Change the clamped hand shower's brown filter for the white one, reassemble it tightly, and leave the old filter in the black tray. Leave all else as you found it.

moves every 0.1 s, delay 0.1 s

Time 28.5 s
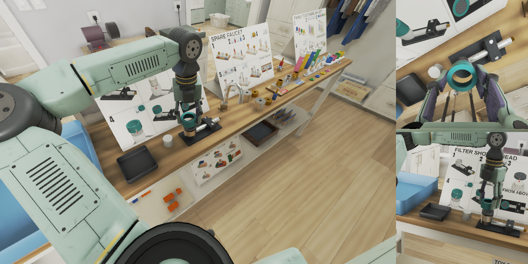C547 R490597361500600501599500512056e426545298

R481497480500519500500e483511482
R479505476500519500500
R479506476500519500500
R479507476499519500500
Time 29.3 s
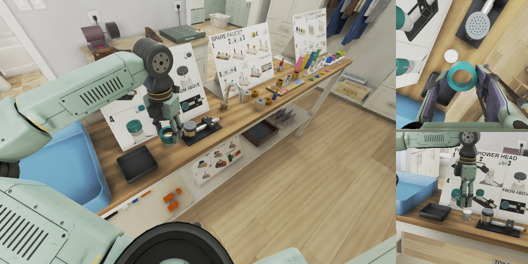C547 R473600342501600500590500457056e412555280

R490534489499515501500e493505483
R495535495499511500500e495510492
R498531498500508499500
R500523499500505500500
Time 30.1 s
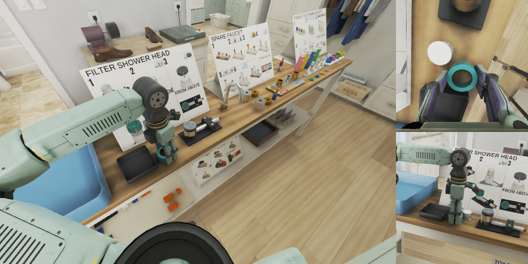C547 R469619338500600500577500436056e407563272

R500501500
hold
R500500500
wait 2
R500486500501501500500
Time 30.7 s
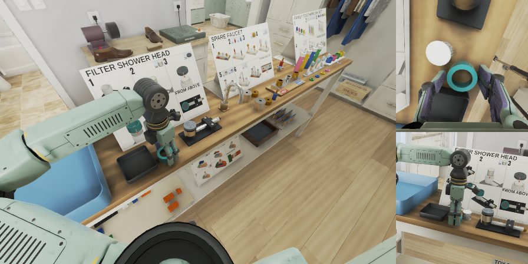C547 R469620338500600500577500436069e407564273

R500472500501502500500
R502462502500503500500
R506461507499504500493
R515465517499505500500
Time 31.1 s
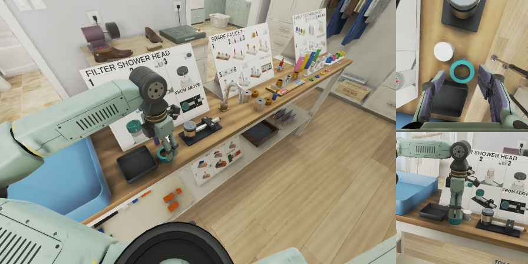C547 R469610338500600501575500434069e408559273

R524473526500507500500
R530482534500508500500
R533489537500508500500
R533495537500508500500
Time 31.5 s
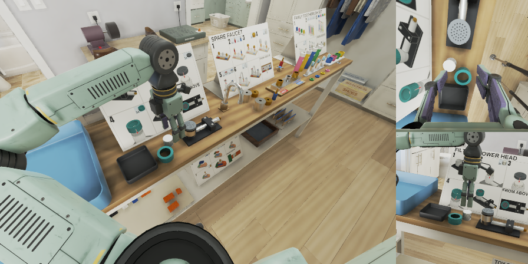C547 R478598348500600500569500427062e415552286

R530501533501508500500
R519512522501507500500
R509520511501505500500
R502519503
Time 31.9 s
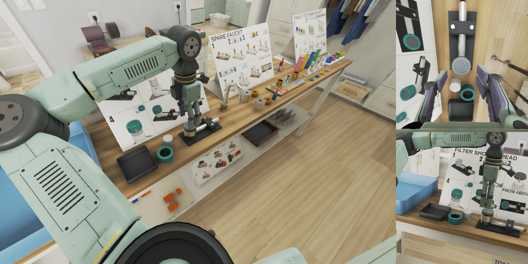C547 R490598361500600499560500420062e425551301

R500514500500501500500
R500509500500501500500
R500506500
hold
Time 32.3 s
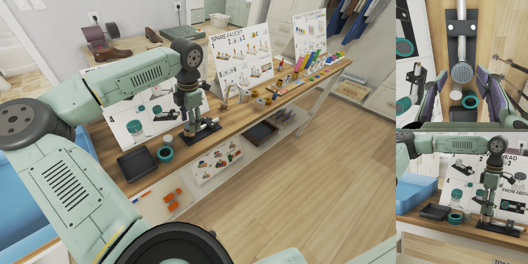C547 R491605362500600499558500418062e424554302

hold
hold
R500501500500500500479
hold
R500500500
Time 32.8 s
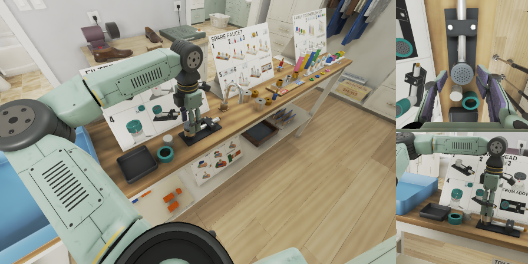C547 R491605362500600500558500418062e424555302

hold
hold
hold
hold
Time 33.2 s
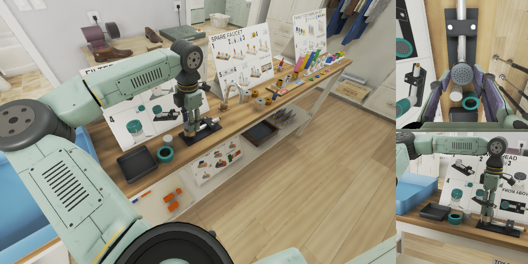C547 R491605362500600500558500418047e424555302

hold
R500489499500502500500
R499478496500504500500
R495478483500507500500
R491488468500510500500
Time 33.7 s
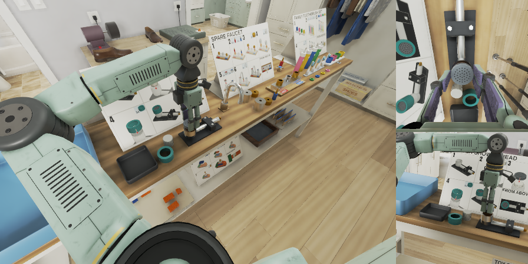C547 R491601361500600500555500417047e424553301

R488502458500512500500
R488515458500511500500e478517472
R491528468499509500500e482523480
R495536482499507500500e488523489
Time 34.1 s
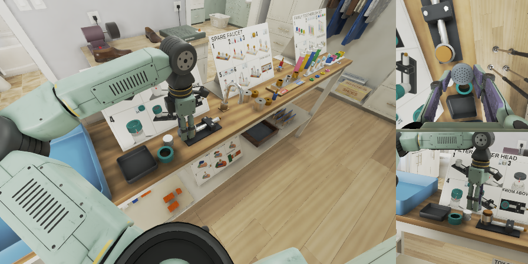C547 R486600346500600501542501409047e416555290

R499537493499504500500e493519496
R500533497499502500500
R500523500500501499500
R500516500
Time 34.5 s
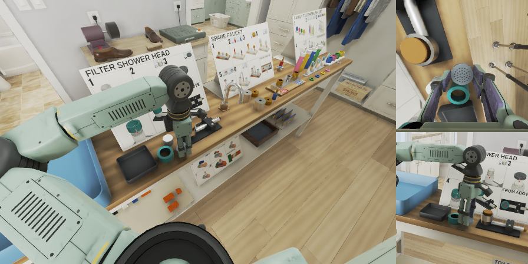C547 R485615341500600500536500407047e413563288

R500510500500501500500
R500506500500501500513
R500503500
R500501500
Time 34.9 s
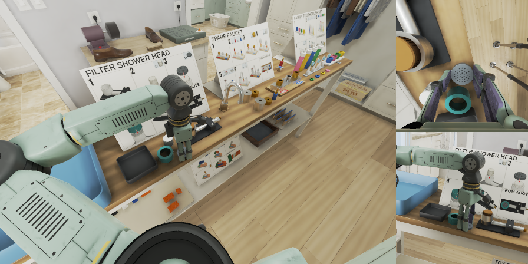C547 R485620341500600500534500406047e412566288

hold
hold
hold
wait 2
R500486500500499500500
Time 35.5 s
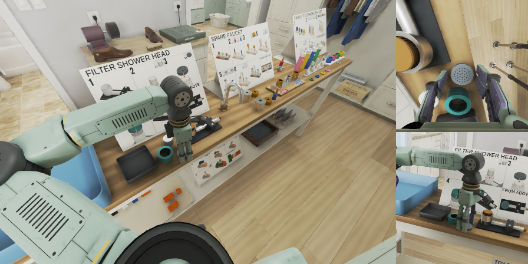C547 R485620341501600500534500406060e412566287

R500471500500498500500
R501460503500497501500
R502457508500496501491
R506462522500493500500
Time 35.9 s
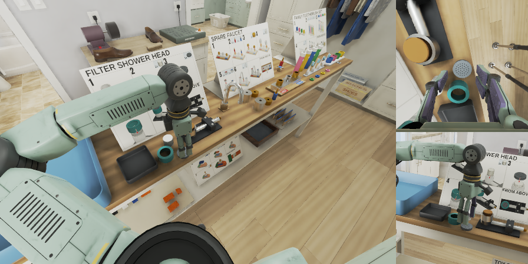C547 R485610342500600500537500407060e413561288

R510470535500490500500
R512484542500488500500
R512495541500488500500
R508510528500491500500
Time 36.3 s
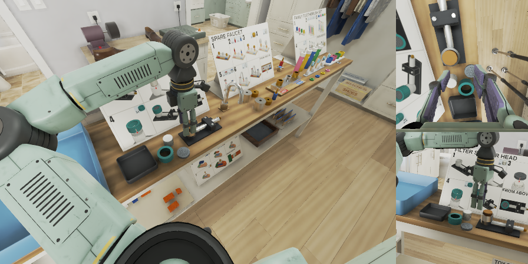C547 R489597354500600500549500413051e421552297

R503520514501495500500
R500522505501497500500
R500515501
R500510500
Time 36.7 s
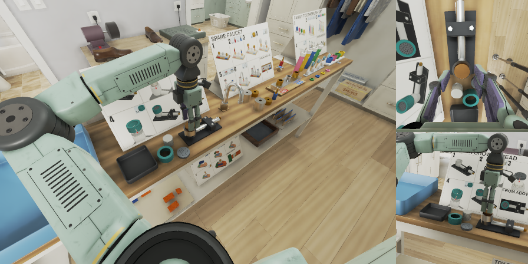C547 R491603362500600500557500418051e424554302

R500506500500499500500
R500504500500499500500
hold
hold
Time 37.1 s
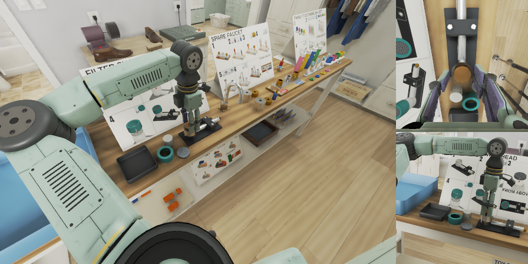C547 R491606362500600500558500418051e424555302

hold
R499500500500500500479
hold
hold
hold
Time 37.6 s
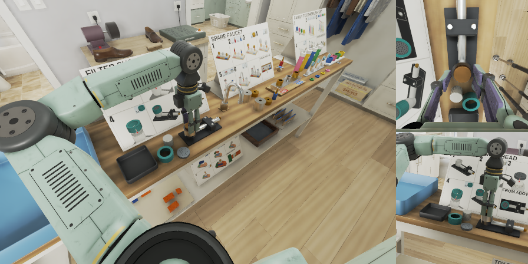C547 R491606362500600500558500418043e424555302

hold
hold
R500500500500500500493
R500500500500500500504
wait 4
R500489500500499500500
